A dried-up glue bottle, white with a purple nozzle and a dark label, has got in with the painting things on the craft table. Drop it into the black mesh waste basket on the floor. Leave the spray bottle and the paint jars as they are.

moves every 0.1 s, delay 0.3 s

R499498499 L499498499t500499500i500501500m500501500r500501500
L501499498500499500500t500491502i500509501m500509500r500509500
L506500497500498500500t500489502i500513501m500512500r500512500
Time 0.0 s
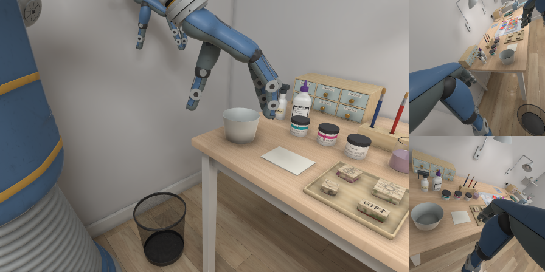C528 R516556397500600500600500491154t526483696i537667699m507668700r478668694e431429319 L454538535500600500400500509153t526517696i537333698m507332700r478331694e409400467

R498499499 L514504494499495499500t500484501i500514501m500512500r500512500
L524507490499491499500t500488500i500512500m500512500r500512500
L535511486498487498500t500490500i500511500m500512500r500512500
L546514482497483498500t500489500i500511500m500512500r500512500
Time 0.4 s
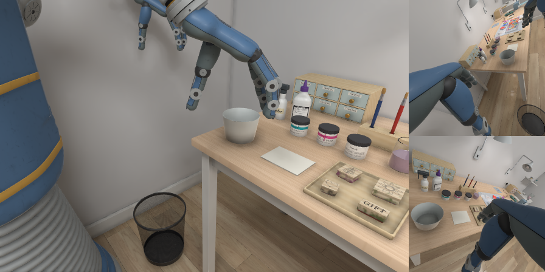C528 R516555397500600500600500491154t526483696i537667699m507668700r478668694e431430319 L455539535500600500400500507139t527508698i537344700m507342700r478341694e410400466

L554517479497480497500t500488500i500512500m500512500r500512500
L558518477497478497500t500490500i500511500m500512500r500512500
L560519476497477496500t500491500i500511500m500512500r500512500
L560519476497477495500t500491500i500505500m500505500r500505500
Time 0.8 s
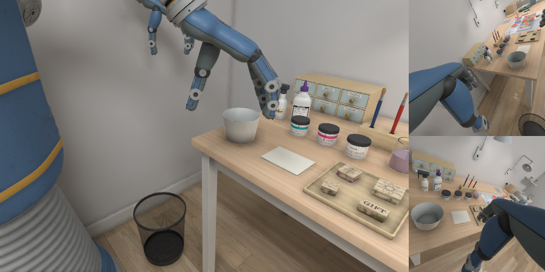C528 R516556397500600500600500491154t526483696i537667699m507668700r478668694e430429319 L468543530501600496400501491109t527493698i537359700m507357700r478356694e415404461

L561519476497477495500i500504500m500505500r500505500
L561519476497477495500t500499500i500503500m500502500r500503500e521524476
R499498499 L561519475497477496500t500489499i500510499m500507499e517519484
L561518475497478496500t500497500i500503500m500501500
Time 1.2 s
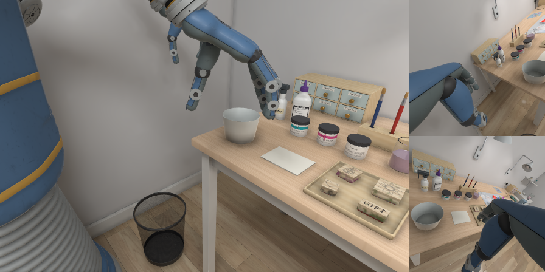C528 R516556396500600500600500491154t526483696i537667699m507668700r478668694e430429319 L488550523504600493406502465086t527481698i537370700m507368700r478368694e424411449

L562515475497480496500t500484498i500507499m500505499
L563512476498482496500t500504500i500495500m500499500
L564507477498485496500m500499500
L565503478498487496500
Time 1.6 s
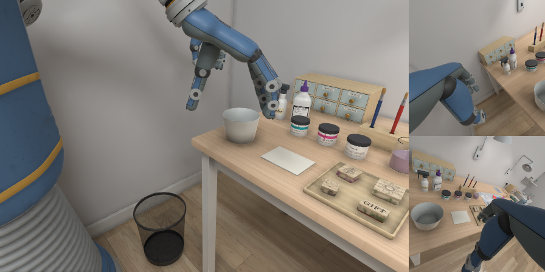C528 R516555397500600500600500491154t526483696i537667699m507668700r478668694e430429319 L509558515509599490419502442073t527474698i537377700m507373699r478371694e428416443

L566498478499490496500
L566494479499492496500
L567492479499493497500t500501500e521520549
L567491480498494497500e525527544
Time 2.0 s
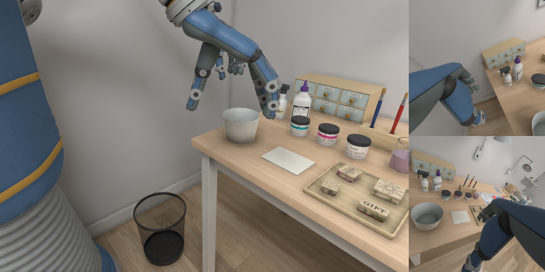C528 R516556396500600500600500491154t526483696i537667699m507668700r478668694e430429319 L531561507513599490431501428079t527477698i537373699m507372699r478371694e432418450

L567491480498494497500e529535535
L567491481498494496500e533542523
L566492480499494496500e535547515
L565493481499494496500e536552508
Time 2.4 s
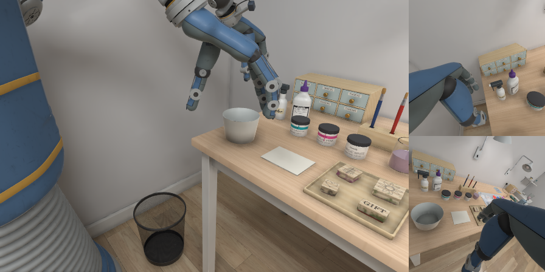C528 R516556396500600500600500491154t526483696i537667699m507668700r478668694e430429319 L553560500514599490437501422079t527478698i537373699m507372699r478371694e437422466

L559494482499494496500
L550494485499495497500
L538495488499497497500
L526495492499498497500
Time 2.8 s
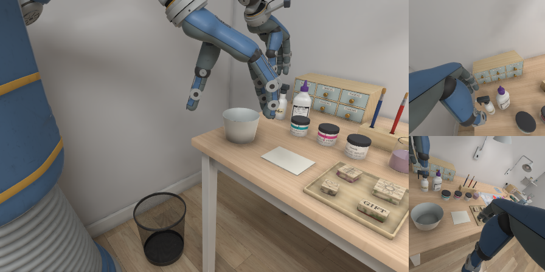C528 R516555397500600500600500491154t526483696i537667699m507668700r478668694e430429319 L576558494516598490444501417080t527478698i537373699m507372699r478371694e446434472

L515496495
hold
hold
hold
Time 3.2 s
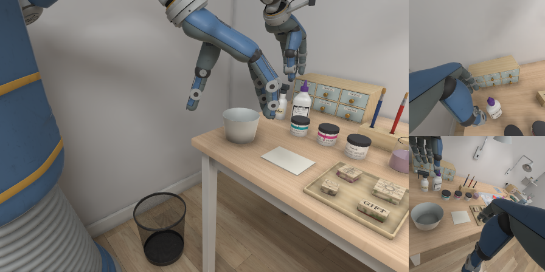C528 R516556397500600500600500491154t526483696i537667699m507668700r478668694e430429319 L588558490517598490448500415080t527478698i537373699m507372699r478371694e454447472

hold
L499498499500500499500
L499499499
L501504497
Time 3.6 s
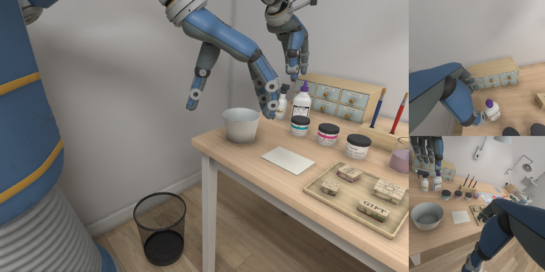C528 R516555396500600500600500491154t526483696i537667699m507668700r478668694e430429319 L590557490518598490448501415080t527478698i537373699m507372699r478371694e455448471

L504512495t500499500r500501500
L509525492500499500500m500501500
L512536490500498501500m500500501r500502500
L514544488500498501500t500495500i500502500m500501500r500502500
L514546488500498501500t500496500i500504500m500504500r500504500
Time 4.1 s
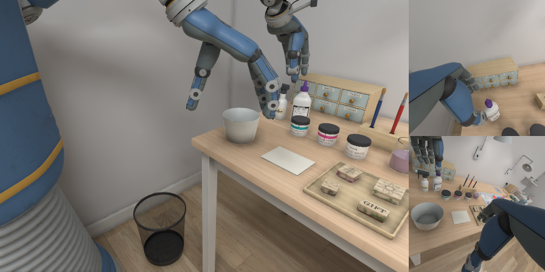C528 R516555396500600500600500491154t526483696i537667699m507668700r478668694e430429319 L591559489519598490448501415080t527478698i537373699m507372699r478371694e456450471

L511542490t500495500i500505500m500505500r500505500
L507535493t500496500i500505500m500505500r500505500
L503524495i500504500m500505500r500505500
L501513497t499497500i500504500m500505500r500505500
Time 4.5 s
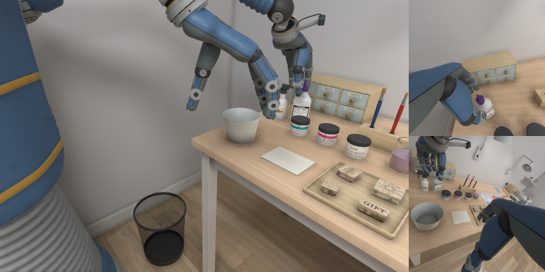C528 R516556397500600500600500491154t526483696i537667699m507668700r478668694e430429319 L596573486517598490449499414075t527474698i537374699m507373699r478374694e462465468

L499505498t499497500i500504500m500505500r500505500
Lt500496500i500504500m500505500r500505500
L498499499t500496500i500504500m500505500r500505500
L498499499t500496500i500504500m500505500r500505500
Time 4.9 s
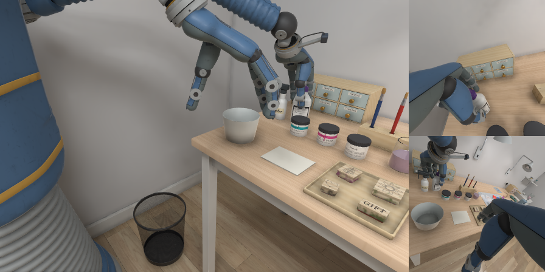C528 R516555397500600500600500491154t526483696i537667699m507668700r478668694e430429319 L598583484516598490450499413065t527471698i537380699m507380699r478380694e464476466

Lt500496500i500504500m500505500r500505500
Lt500496500i500504500m500505500r500505500
L497499499t500496500i500504500m500505500r500505500
Lt500496500i500504500m500505500r500505500
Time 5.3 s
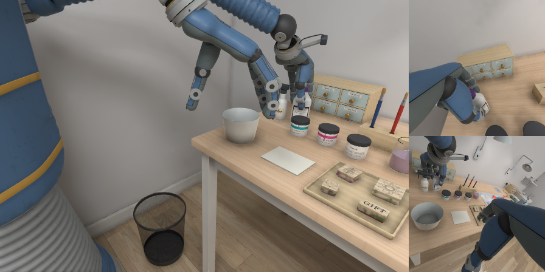C528 R516555396500600500600500491154t526483696i537667699m507668700r478668694e430429319 L598584484517598490450500414056t527467698i537384699m507386699r478385694e464476466

Lt500496500i500504500m500505500r500505500
Lt500495500i500504500m500505500r500505500
Lt500501500i500504500m500505500r500505500
Li500504500m500505500r500505500
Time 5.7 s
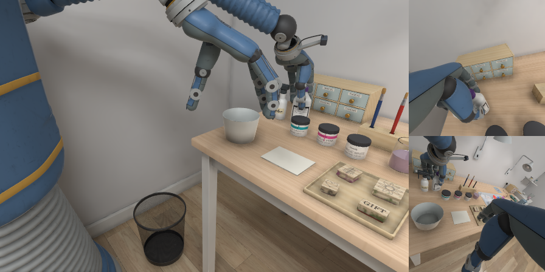C528 R516555396500600500600500491154t526483696i537667699m507668700r478668694e430429319 L598585484517598490450500414045t527462698i537390699m507393699r478392694e464477466

Li500504501m500499500r500505500
Li500504501m500498500r500505500
Li500505500r500505500
Lt500495499i500502499m500502499r500501500
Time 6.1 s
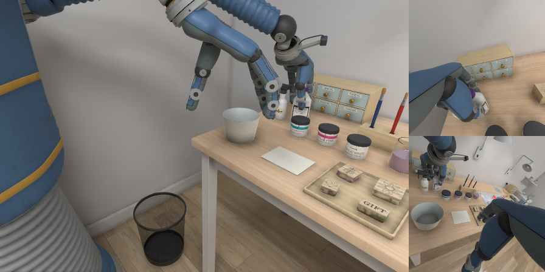C528 R516555396500600500600500491154t526483696i537667699m507668700r478668694e430429319 L598585484517598490450500414039t527461698i537394699m507397700r478398694e464477466

Lt500489498i500504498m500504499
Lt501483497i500507498m500505499
Lt501484497i500509498m500504499
Lm500505498
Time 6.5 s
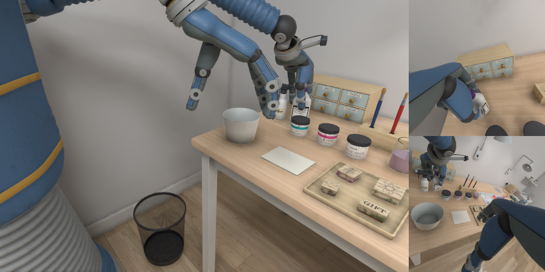C528 R516556397500600500600500491154t526483696i537667699m507668700r478668694e430429319 L598585484517598490450500413039t527462698i537398700m507397700r478404694e464477466

Li500511497m500506498r500501500
Lt502486497
hold
L498493499
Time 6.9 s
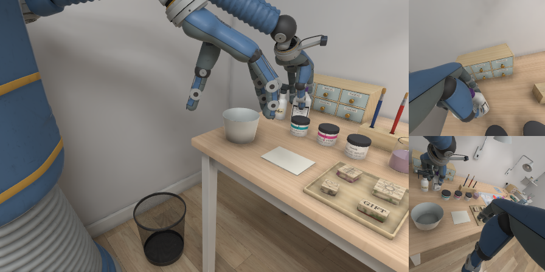C528 R516556397500600500600500491154t526483696i537667699m507668700r478668694e430429319 L598585484517598490450500413034t526458698i537398700m507398699r478403694e464477466

L498488499
L499477501
L501466503e501506507
L502452506500501500500e500501511
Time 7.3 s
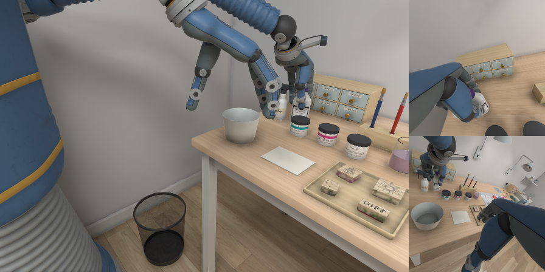C528 R516556397500600500600500491154t526483696i537667699m507668700r478668694e430429319 L598585484517598490450500413034t526459698i537398700m507399699r478404694e464477466

L504443508e498500513
L505436510499502499500e499497514
L505433511499503499500
L502433513499504498500
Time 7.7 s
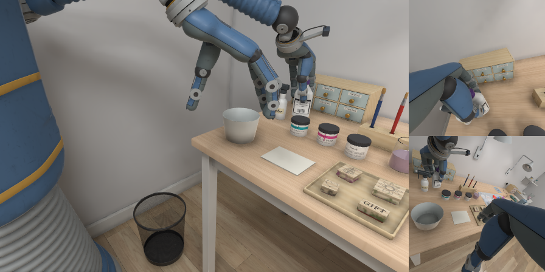C528 R516555396500600500600500491154t526483696i537667699m507668700r478668694e430429319 L599576485517598490450500414034t526459698i537398700m507399699r478404694e464472467

L496437516499504498500
L487445519498506497500
L477455522498507497500
L465468525497509497500
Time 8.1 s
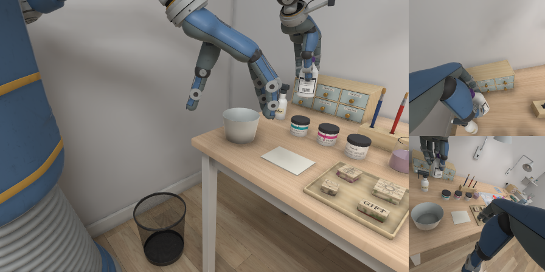C528 R516556397500600500600500491154t526483696i537667699m507668700r478668694e430429319 L602556489518598489447500415034t526459698i537398700m507399699r478404694e461464472

L457478526497510497500e468455542
L449485528497511496500e463457547
L443488531496511496500
L440492530496512497500
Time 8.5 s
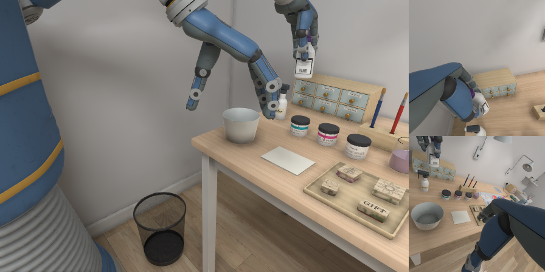C528 R516556397500600500600500491154t526483696i537667699m507668700r478668694e430429319 L598541495520597486442500419034t526459698i537398700m507399699r478404694e453447481

L439496528496511497500
L442505522497510498500
L445515515497508499500
L450528506498506500500
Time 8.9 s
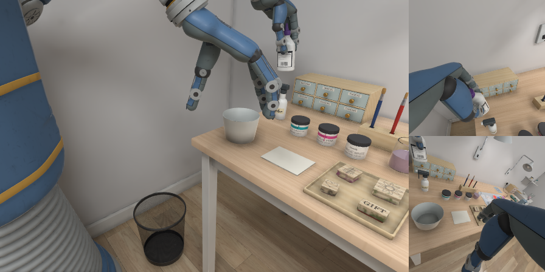C528 R516556397499600500600501491154t526483696i537667699m507668700r478668694e430429319 L582537506524595480432501427034t526459698i537398700m507399699r478404694e437428496

L454540499
L456549493
L457554489
L458555488e539518432
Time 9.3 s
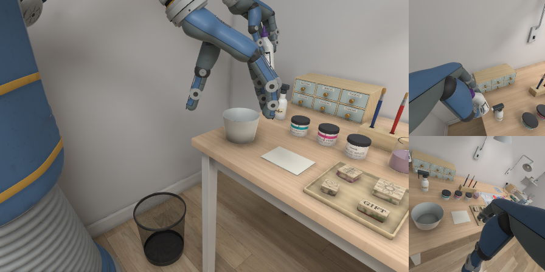C528 R516555397500600500600500491154t526483696i537667699m507668700r478668694e430429319 L561540514525593473424502436034t526459698i537398700m507399699r478404694e425420504

L458556489e540528436
L458556489e539535445
L458556489e536539456
L458555489e534542464
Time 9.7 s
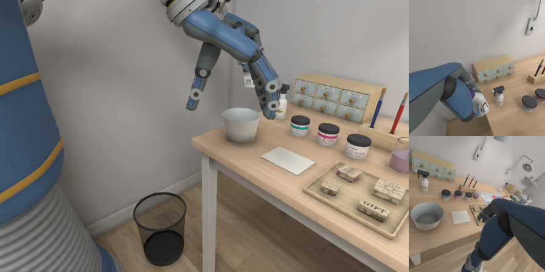C528 R516556396500600500600500491154t526483696i537667699m507668700r478668694e430429319 L548558511525592472423502437034t526459698i537398700m507399699r478404694e432419482

L459555489500500502500e531544471
L459555489
L459555488
L458555489
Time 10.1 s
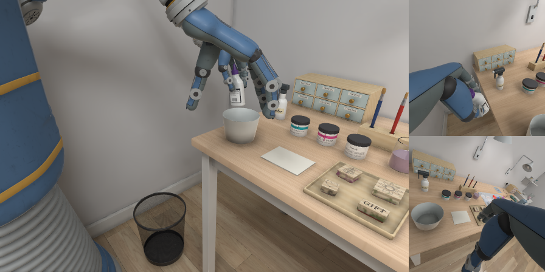C528 R516555397500600500600500491154t526483696i537667699m507668700r478668694e430429319 L534577508525593472423502436034t526459698i537398700m507399699r478404694e444430463

L458555489e525552487
L458555489e524555489
L459555488e522557491
L459555489t503485497i499509498m500506498e520558495
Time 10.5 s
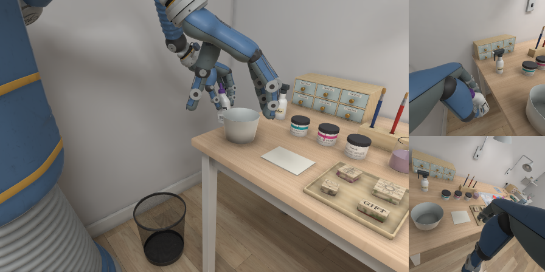C528 R516556396500600500600500491154t526483696i537667699m507668700r478668694e430429319 L522594505525593472423502437034t526459698i537398700m507399699r478404694e453445455

L459556489e517560497
L459555489
L459555489500501501500
L459554489e509564501
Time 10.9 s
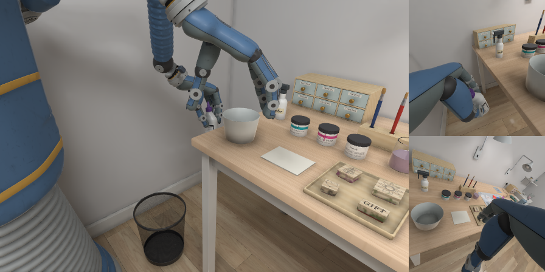C528 R516555396500600500600500491154t526483696i537667699m507668700r478668694e430429319 L509613502524593472423501437034t526459698i537398700m507399699r478404694e460463450

L459554489
L459555489
L459555488e501564503
L459555489e497566500
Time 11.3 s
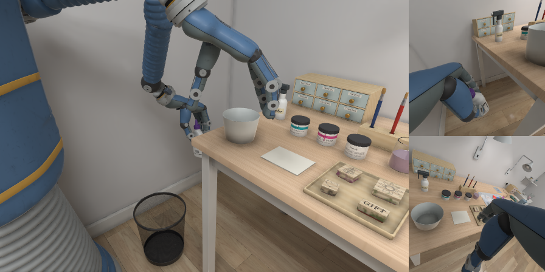C528 R516555397500600500600500491154t526483696i537667699m507668700r478668694e430429319 L494634498524593472422501437034t527459698i536398700m507400699r478404694e464483450

L459555488
L459554489
L459555489
L460555489e485563502
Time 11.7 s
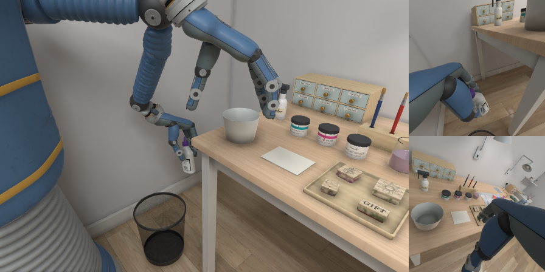C528 R516555397500600500600500491154t526483696i537667699m507668700r478668694e430429319 L481654494524593472422501438034t527459698i536398700m507400699r478404694e465505450

L459555489e482562501
L460553489e480559501
L461552489e478556502
L465546491e478550502
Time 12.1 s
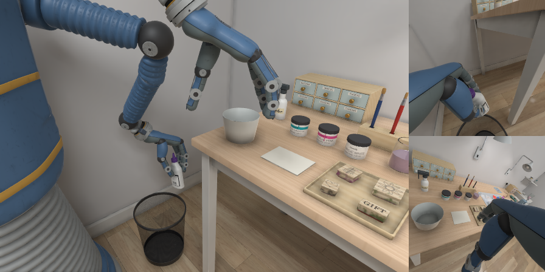C528 R516556397500600500600500491154t526483696i537667699m507668700r478668694e430429319 L467673491524593472422501437034t527459698i536398700m507400699r478404694e462526451

L469540491
L476529493t501485497
L483519495
L490510497
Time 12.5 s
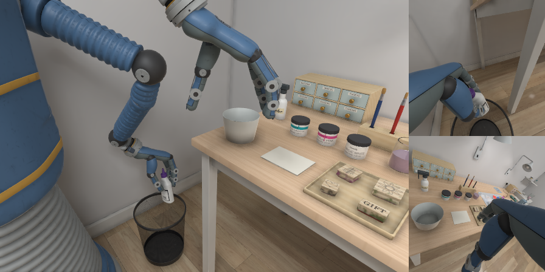C528 R516555396500600500600500491154t526483696i537667699m507668700r478668694e430429319 L456689488524593472422501438034t527459698i536398700m507400699r478404694e455546452

hold
hold
L499498500
hold
